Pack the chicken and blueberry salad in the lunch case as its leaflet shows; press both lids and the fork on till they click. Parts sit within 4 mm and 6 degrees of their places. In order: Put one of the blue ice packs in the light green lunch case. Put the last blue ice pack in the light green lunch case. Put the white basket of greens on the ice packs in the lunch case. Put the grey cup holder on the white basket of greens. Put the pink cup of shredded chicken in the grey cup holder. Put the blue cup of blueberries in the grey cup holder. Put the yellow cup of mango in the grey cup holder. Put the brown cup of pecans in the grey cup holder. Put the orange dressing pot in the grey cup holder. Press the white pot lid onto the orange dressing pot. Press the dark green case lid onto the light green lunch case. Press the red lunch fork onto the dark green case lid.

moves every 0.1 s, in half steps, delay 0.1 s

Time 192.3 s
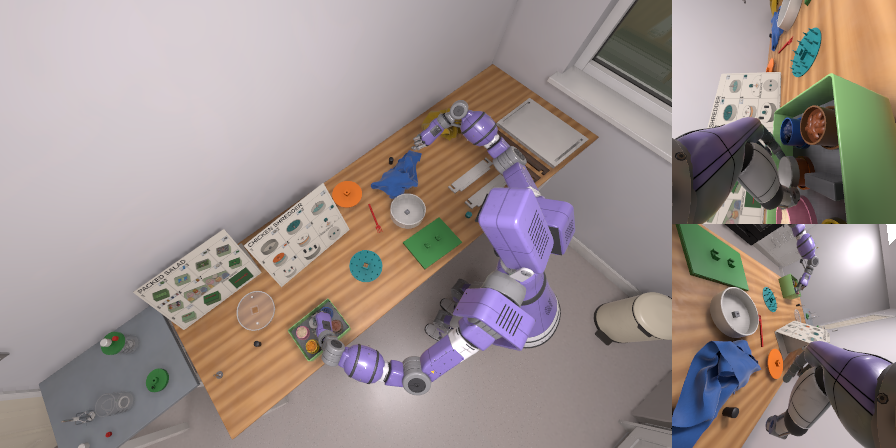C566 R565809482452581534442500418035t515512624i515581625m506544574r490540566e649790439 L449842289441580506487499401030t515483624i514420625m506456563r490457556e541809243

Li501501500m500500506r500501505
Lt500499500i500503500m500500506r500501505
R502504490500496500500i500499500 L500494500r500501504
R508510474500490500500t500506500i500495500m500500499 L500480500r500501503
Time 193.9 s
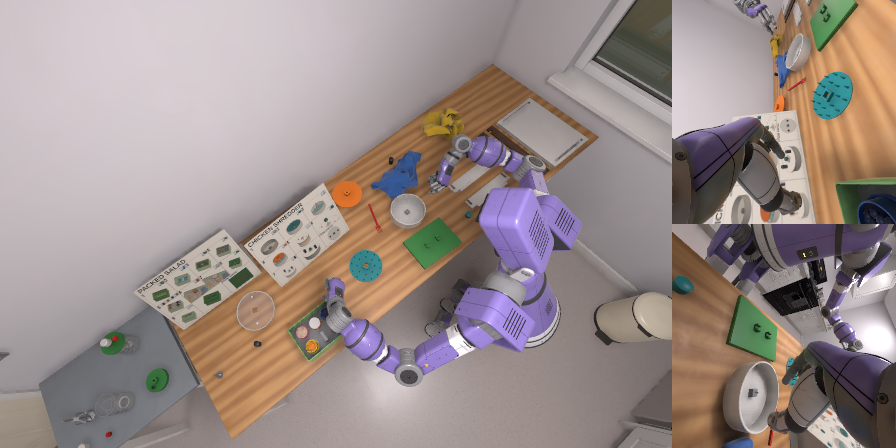C566 R577827432441581501499501400028t515518624i515576625m507543574r490540566e670799433 L465820322445581522463500407035t515487624i515419625m506456574r490460566e535806250

R523538412498466498500 L514500530
R523540408498466498500 L506500514
R523540410498466500500
R523540412500466500500
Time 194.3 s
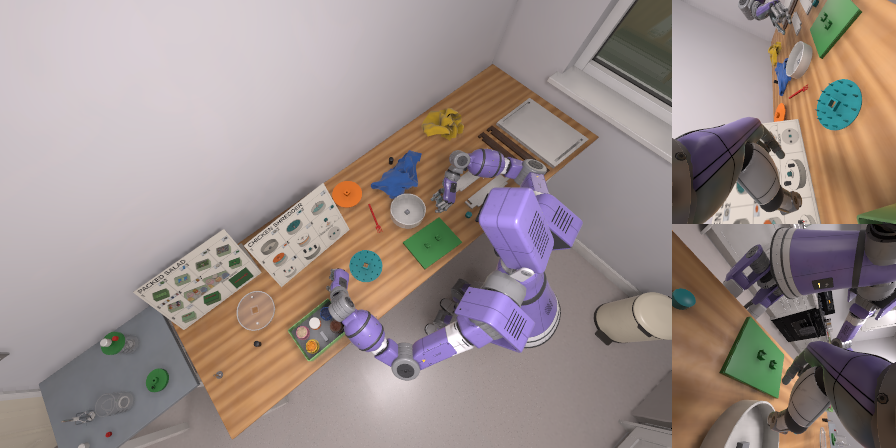C566 R582835413443581486524500403028t515517624i515576625m507543574r490540566e672803431 L469820329447581524459500409035t515487624i515419625m506456574r490460566e533807254

R521540416500466500500
R519538420500468500500
R517534432498474500500e486522492
R512528448500480500500
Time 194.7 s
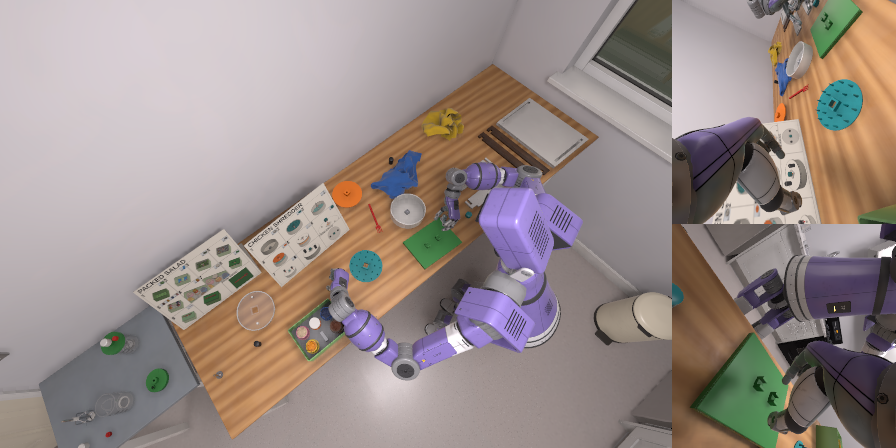C566 R587844394447581473547501412028t515517624i515576625m507543574r490540566e670809428 L469820329447581524459500409035t515487624i515419625m506456574r490460566e533807254

R508518466500486500500
R504506486
hold
hold
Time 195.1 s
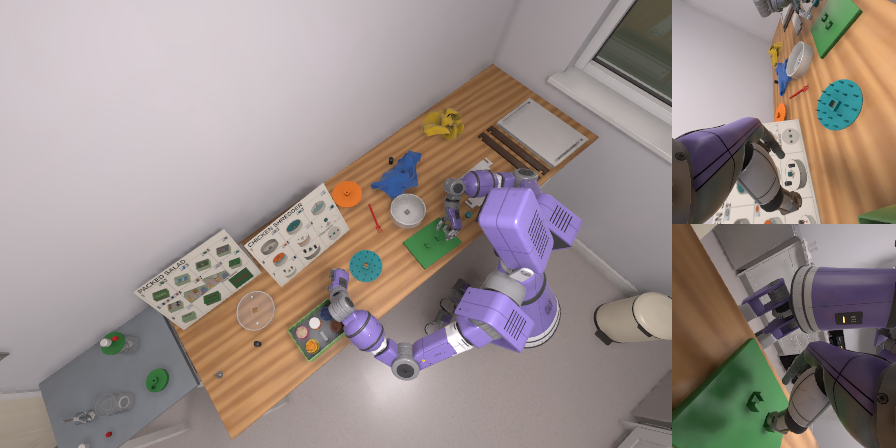C566 R589848386450581467556501417028t515517624i515576625m507543574r490540566e668812427 L469820329447581524459500409035t515487624i515419625m506456574r490460566e533807254

R498514500
R494530498500500498500
R492540496
R492540496
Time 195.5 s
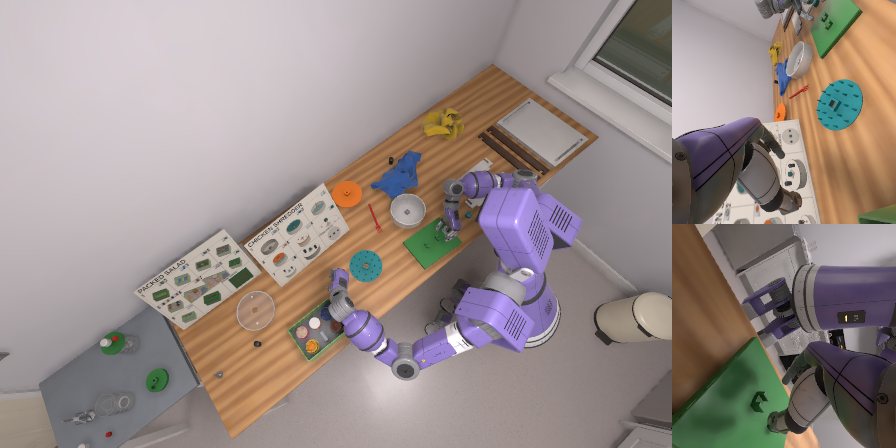C566 R589851386451581467556500417028t515517624i515576625m507543574r490540566e668813426 L469820329447581524459500409035t515487624i515419625m506456574r490460566e533807254

R494534496
R496524496
R498512498
hold
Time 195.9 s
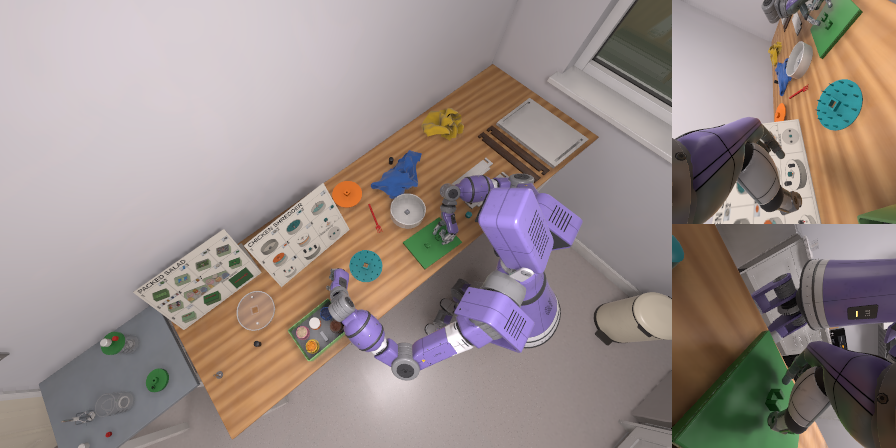C566 R587858385451581467556500417028t515517624i515576625m507543574r490540566e666817424 L469820329447581524459500409035t515487624i515419625m506456574r490460566e533807254

R500500500
hold
Rt500503500i500498500
Rt500505500i500495500
hold
Rt500504500i500495500
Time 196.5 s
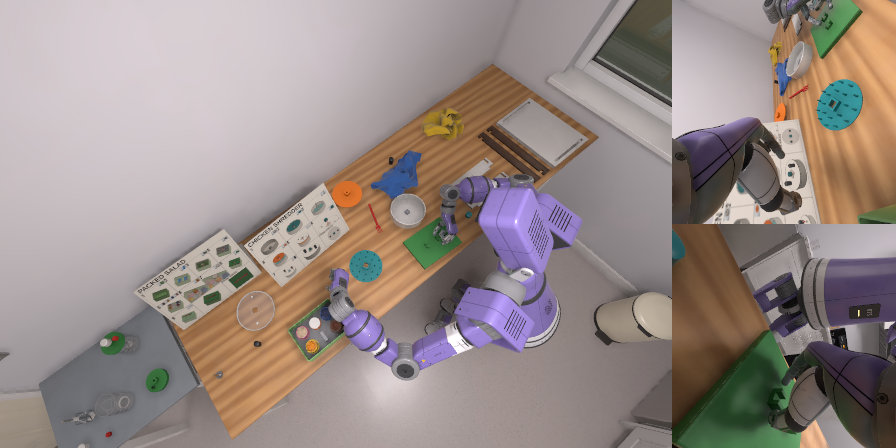C566 R587859385451581467556500417023t515521624i515573625m507543574r490540566e666817424 L469820329447581524459500409035t515487624i515419625m506456574r490460566e533807254

Rt500504500i500496500
Ri500496500
Rt499504500i499495500
Rt499505500
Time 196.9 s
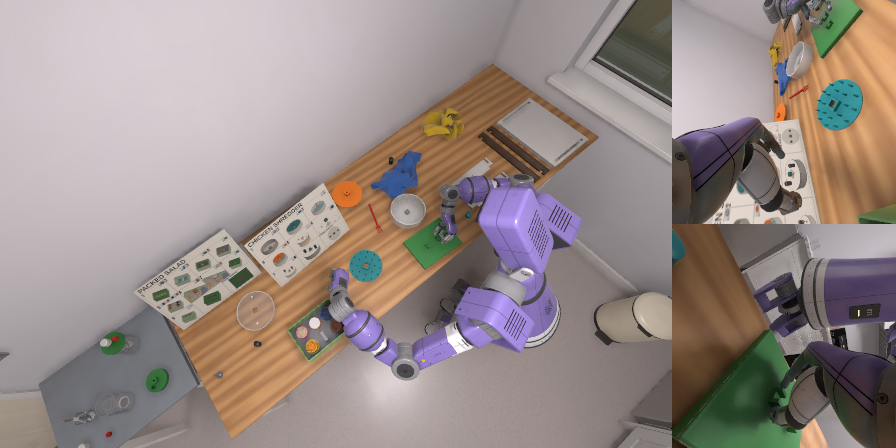C566 R587859385451581467556500417017t515524625i516568625m507543574r490540566e666817424 L469820329447581524459500409035t515487624i515419625m506456574r490460566e533807254

Rt500505500i500495500
Rt500505500i501495500
Rt500500499i501495500
Rt501516495i502485495m500500499r500500498
Rt503532487i505470486m500500497r500500497
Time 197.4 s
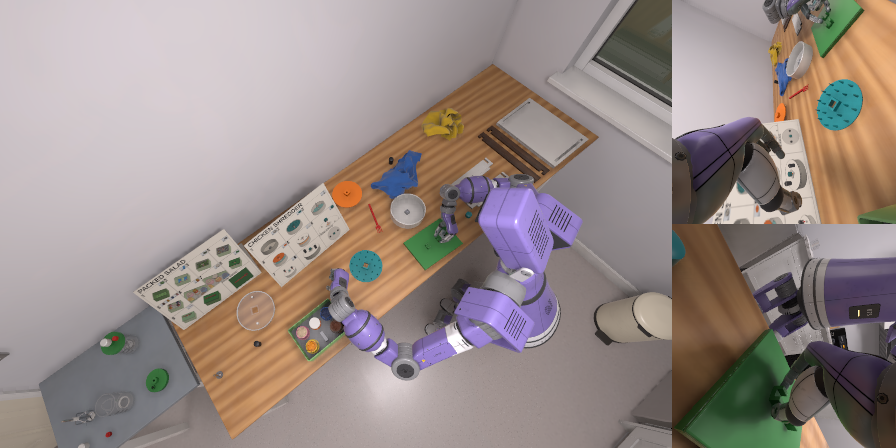C566 R587859385451581467556500417011t515527624i515564626m507543574r490540566e666817424 L469820329447581524459500409035t515487624i515419625m506456574r490460566e533807254

Rt506544478i508461477
R500498500m500500497r500500497
R500488500m500500497r500500497
R498476500m500500497
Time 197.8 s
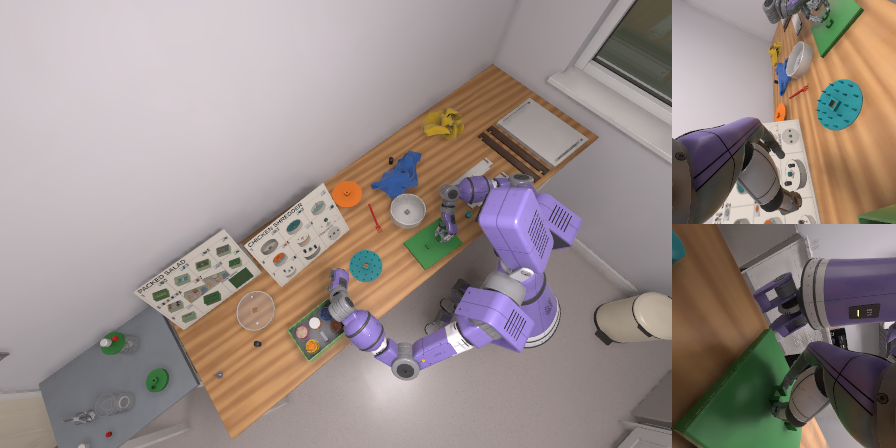C566 R587858385451581467556500417008t515530624i516562625m507544570r490540563e666817424 L469820329447581524459500409035t515487624i515419625m506456574r490460566e533807254

R496460498498500500500i508461477m500500497r500500497
R490446494498498502500
R482438488m500500497r500501497
R474432482498498504500
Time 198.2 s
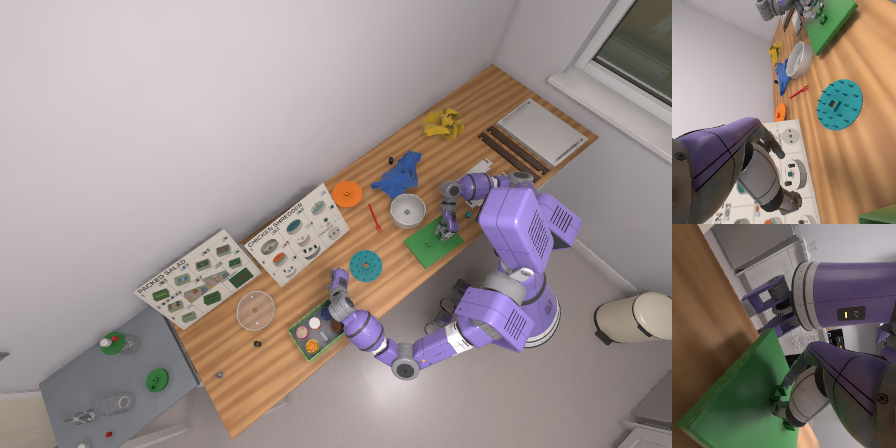C566 R586849384451580466556500417008t515531624i516562625m507544567r490541559e665815425 L469820329447581524459500409035t515487624i515419625m506456574r490460566e533807254

R468430478496498504500m500500497r500501498
R464434476498498504500
R460436474498496504500
R458440472m500501499r500501499
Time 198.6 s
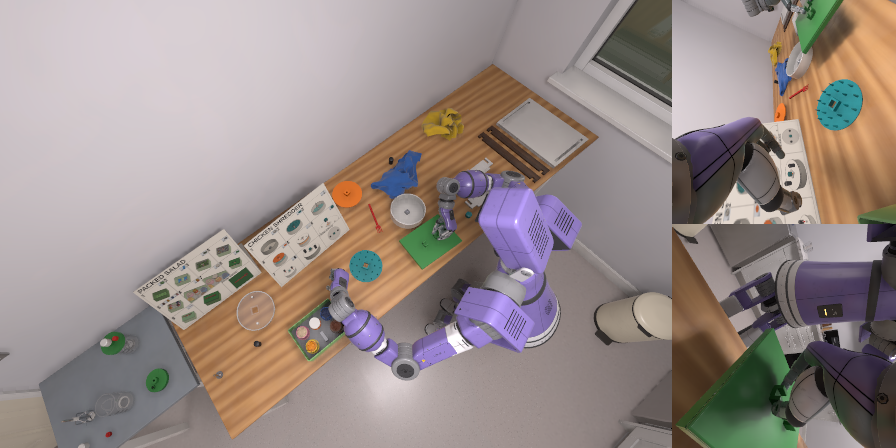C566 R579835379450579465557500418008t515531624i516562625m507544564r490542557e656815427 L469820329447581524459500409035t515487624i515419625m506456574r490460566e533807254

R456442470496498502500
R454446470496498504500
R450448466
R448454466498498504500
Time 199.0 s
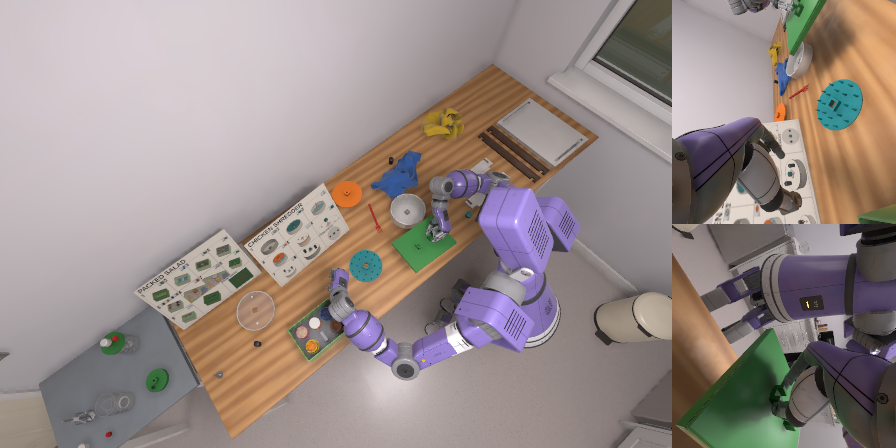C566 R569822372449577462559500419008t515531624i516562625m507545563r490543556e641815427 L469820329447581524459500409035t515487624i515419625m506456574r490460566e533807254

R448460466498496504500
R450470468498498504500
R460480474
R470490480498498502500
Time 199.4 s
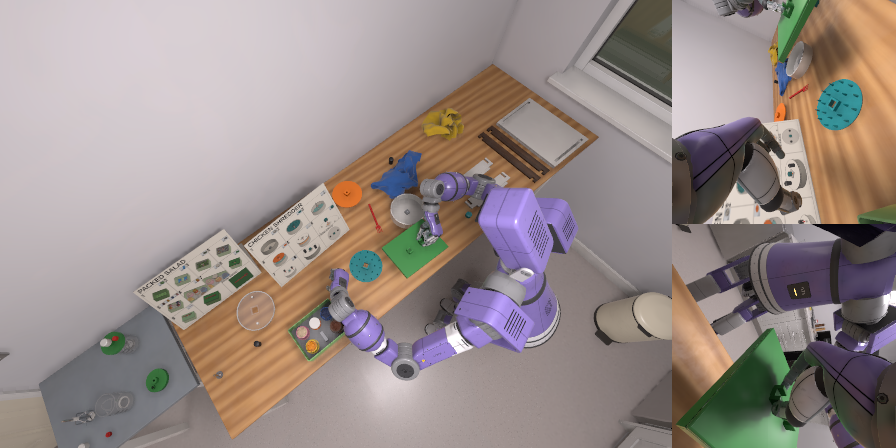C566 R558815365448576461560500420008t515531624i516562625m507545563r490543556e625813424 L469820329447581524459500409035t515487624i515419625m506456574r490460566e533807254

R484496488 L502500500
R494500496500500502500
hold
hold
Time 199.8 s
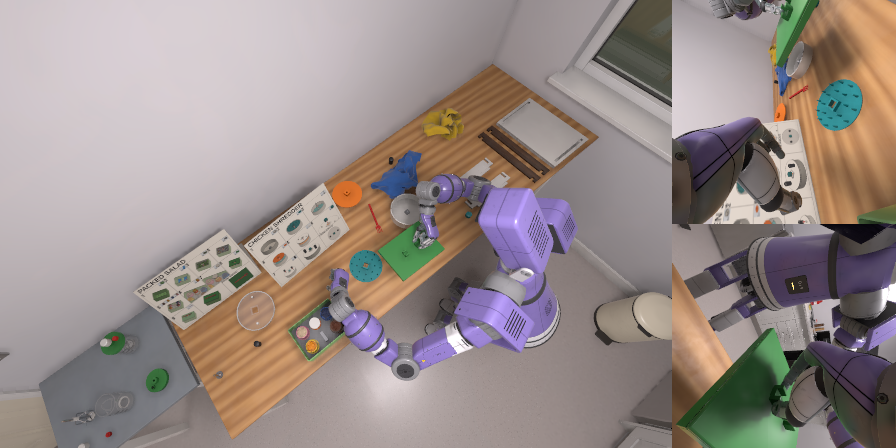C566 R555814363447575460561500421008t515531624i516562625m507545563r490543556e621812422 L469820329447581524459500409035t515487624i515419625m506456574r490460566e533808254

hold
B500502500
B501504500
B502508500
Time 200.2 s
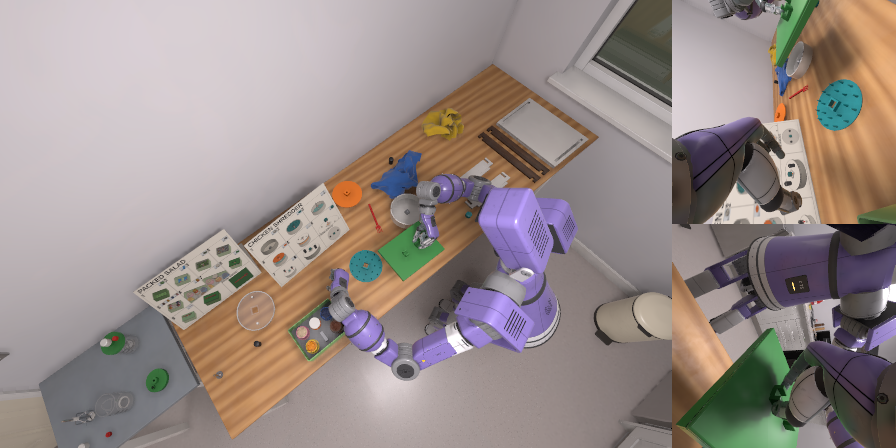C566 R555814363447575460561500421008t515531624i516562625m507545563r490543556e621812422 L469820329447581524459500409035t515487624i515419625m506456574r490460566e533808254

B503511500
B503514499
B503517499
B504520500
